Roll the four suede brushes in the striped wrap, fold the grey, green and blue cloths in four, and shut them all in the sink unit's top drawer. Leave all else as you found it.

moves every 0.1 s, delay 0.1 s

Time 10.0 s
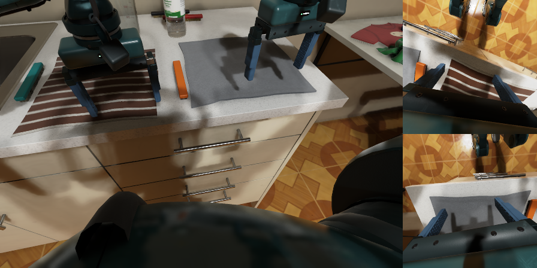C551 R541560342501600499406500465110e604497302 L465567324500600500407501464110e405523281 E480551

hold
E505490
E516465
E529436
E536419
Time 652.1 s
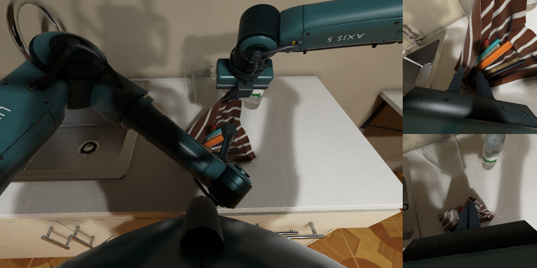C548 R524580356500589547600500501002e593514305 L500608337474554580581557488030e456538315 E500548

hold
L500501502
L499503504
L497505506
L497505508
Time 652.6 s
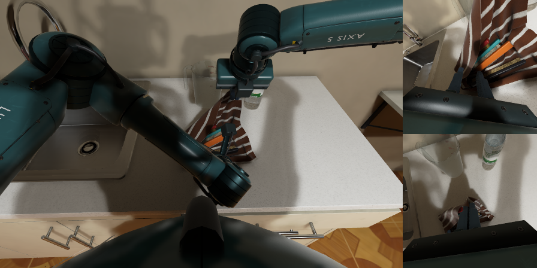C548 R524580356500588547600500501002e593514305 L499609338474554580581557488030e455539315 E500548

L498505508
L498505508
L498505507
L498505507500500500497
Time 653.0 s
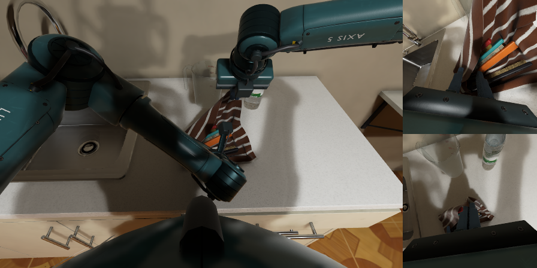C548 R524580356500588547600500501002e593514305 L499611342474554580581557488030e454539316 E500548

L498504505500500500497
L499503503
hold
hold
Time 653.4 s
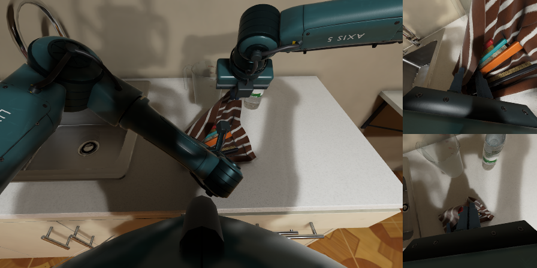C548 R524580356500589547600500501002e593514305 L498613344474554580581557488027e453540316 E500548

L500499500500500500497
hold
hold
L500500500500500500493
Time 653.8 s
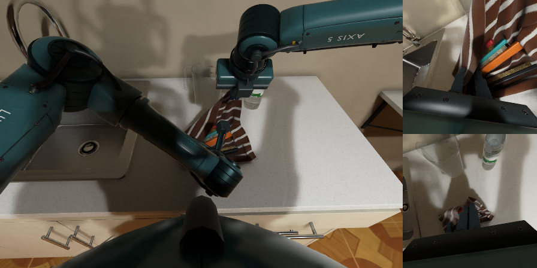C548 R524580356500589547600500501002e593514305 L498613344474554580581557488024e453540316 E500548

hold
L500500500500500500493
hold
L500500500500500500497
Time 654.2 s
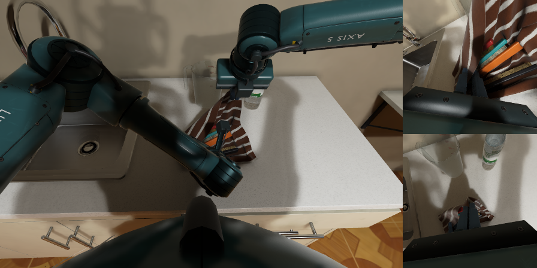C548 R524580356500589547600500501002e593514305 L498613344474554580581557488010e453540316 E500548

hold
hold
hold
L500500500500500500497
hold
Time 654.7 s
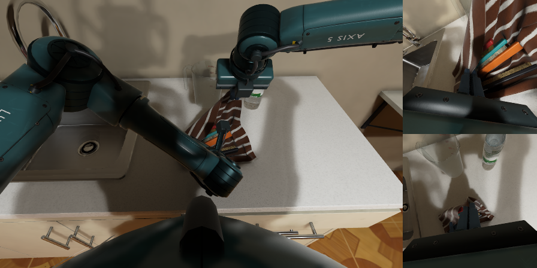C548 R524580356500589547600500501002e593514305 L498613344474554580581557488001e453540316 E500548

hold
hold
hold
L500500500500500500504
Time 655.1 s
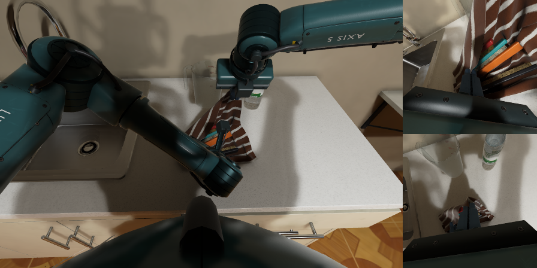C548 R524580356500589547600500501002e593514305 L498613344474554580581557488001e453540316 E500548

hold
hold
hold
hold
R501501501 L498498501498501500500
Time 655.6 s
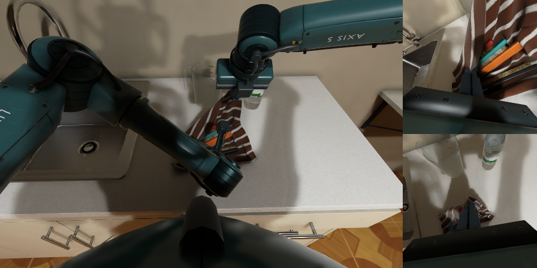C548 R524580356500589547600500501002e593514305 L498613344474554580581557488001e453540316 E500548

R502502502500500501500 L496496502497502500500
R503502503 L495494502496503500500
R504502503500500501500 L495492502496503500500
R505503504500499502500 L494491503495503500500
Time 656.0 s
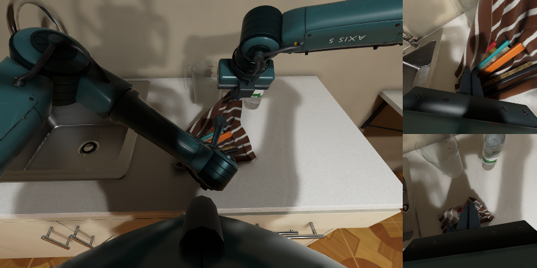C548 R525581357499589546600501501002e594515304 L496610344477558578581556482001e448536316 E500548

R506504504 L494490503494504500500
R506504504499500501500 L494490503494505500500
R505505504499500502500 L493490503494505500500
R505505505 L492491503493504500500
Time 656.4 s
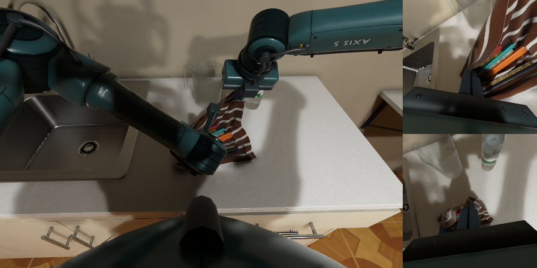C548 R528584359496589545600504501002e597517304 L493605346483566573579554470001e440530315 E500548

R506504506500499501500 L493491504493504500500
R505505505499499501500 L493493505493505499500
R504506505499499501500 L494494505493505499500
R503506505499499501500 L495496505494504500500
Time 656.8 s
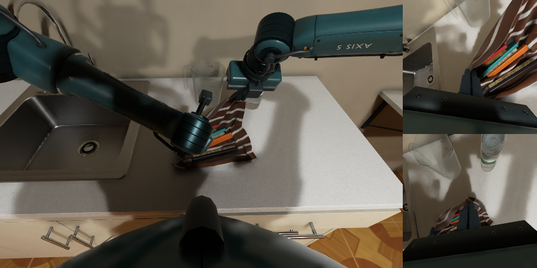C548 R530586361494589544600505503002e599519303 L490602348488573567577550460001e431526313 E500548

R503505506499499501500 L495498506494504500500
R502506506499499501500 L495499508494505500500e488493496
R501507507499498501500 L495499509494505499500
R501508508499498500500 L495500510493504499500
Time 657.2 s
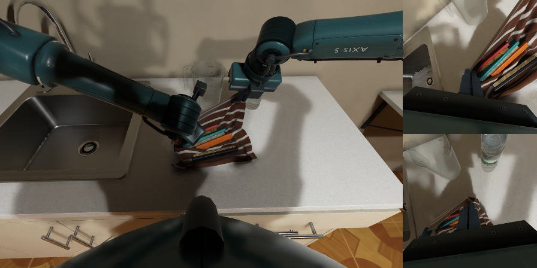C548 R531589365491590542600507505002e599522304 L488602351493580560574544449001e426523312 E500548

R501509508499498500500 L495500511493504500500
R501509508499497500500 L495500512494504500500
R501509509499497501500 L496500512494504499500
R500509509499498501500 L496500512494504499500
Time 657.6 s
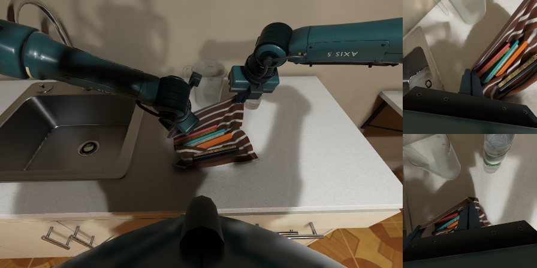C548 R531593368489591540599508509002e598525305 L486601356497585553571539442001e422523310 E500548

R500510509498498500500 L496501513494504500500
R500510509498497500500 L496501512494504500500
R501509509499497500500 L497500511495504500500
R502509508500498500500 L498500511496504500500
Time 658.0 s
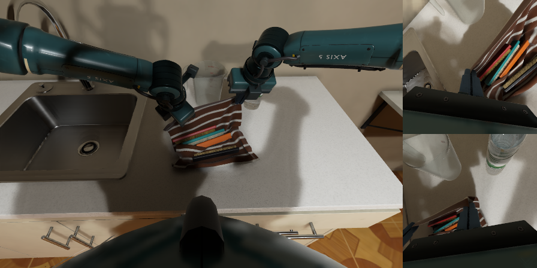C548 R531597372488592537599508513002e596528307 L484602361501589546567534434001e420524310 E500548

R501509507500498500500 L498502511496503499500
R502510508500498500500 L499504511496503499500
R502510509500498501500 L500505511496503500500
R502510508499498501500 L500507511495503500500
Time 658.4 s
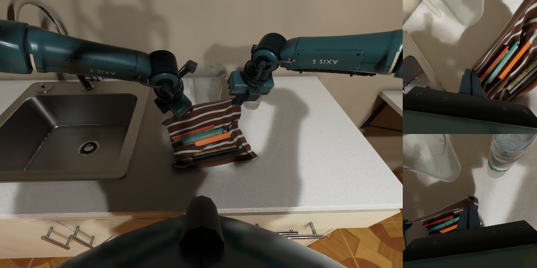C548 R531602376486592536598509516002e595531308 L484604367504592539563528428001e421526311 E500548

R502510508499498500500 L500508511496503500500
R502510508500498500500 L501508510496503500500
R502510507500498501500 L501509510496502500500
R502509507500498501500 L501509510497502500500
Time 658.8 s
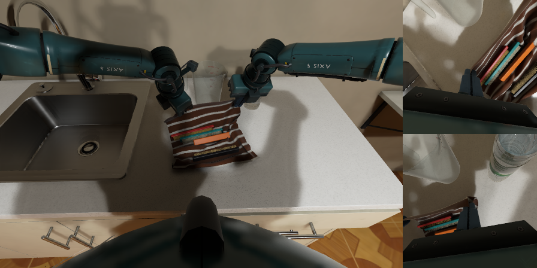C548 R532607379484592535598510519002e593535309 L484608372505594533561523424001e424530312 E500548

R502509507500498500500 L501509509497503500500
R501508506500498500500 L501507508497502499500
R501506505 L501507507498502500500
R501505504500499500500 L501506506498502500500
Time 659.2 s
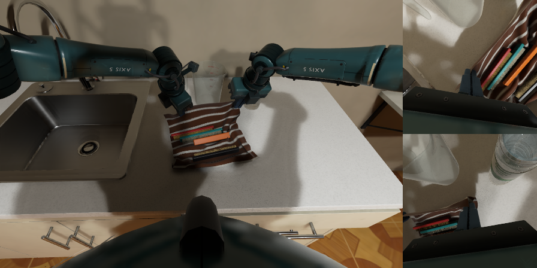C548 R533610382483592534597510521002e592537310 L485611375506596529558520421001e427534313 E500548

R501504503 L500504504
R500502502500499500500 L500502502
L500500501500500500500
R500500500
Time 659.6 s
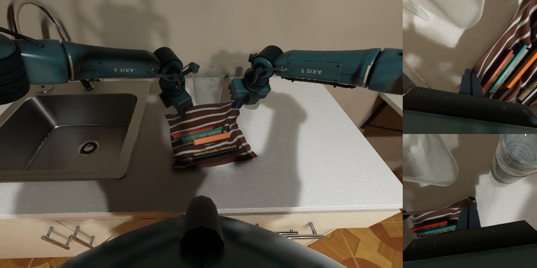C548 R533611382482592534597510523002e591538310 L485612376507596528558519420001e428536314 E500548

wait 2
R501502501 L500502501499500500500
R501504502 L500504503
R501506503 L500507504499500500500
R501506503 L500508505498500500500
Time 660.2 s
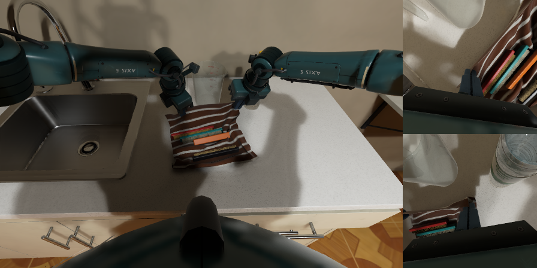C548 R533612383482592534597510523002e591540311 L485613377507596527558518420001e429537314 E500548

R501507503 L500508505
R501508503 L500508506499500500500
R501508504 L500508506
R501508504 L499508506499500500500
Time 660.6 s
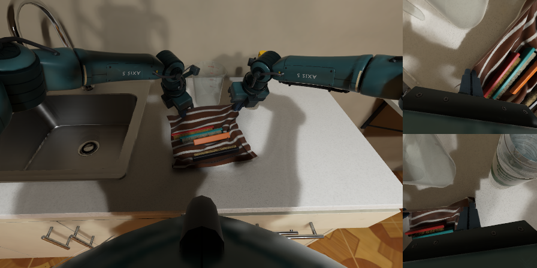C548 R533616385482592534597510523002e589542311 L485617380507597525557516420001e432541315 E500548

R501509503 L499509505
R501509503 L500510505
R501509503 L500509505
R501509503500500500510 L500508504500500500510
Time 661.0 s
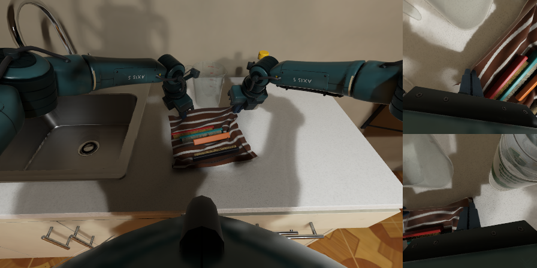C548 R533620386482592534597510523003e588544312 L485621382507597524557516420001e435544315 E500548

R500506502500500500505 L500505503500500500505
R500502501500500500506e498499501 L500502502501500500511
Re499496501 Le501497500
hold
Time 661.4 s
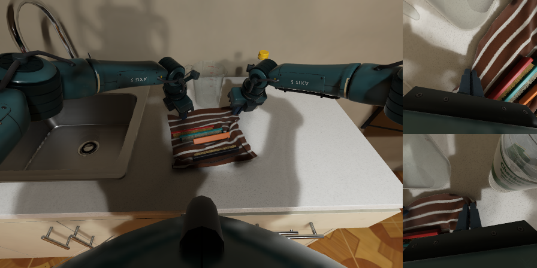C548 R534621386482593534597510523013e587544312 L485622383507597524557516420012e436544315 E500548

hold
R500500500500500500508 L500500499500500500508
hold
R500499500500500500503 L500499500
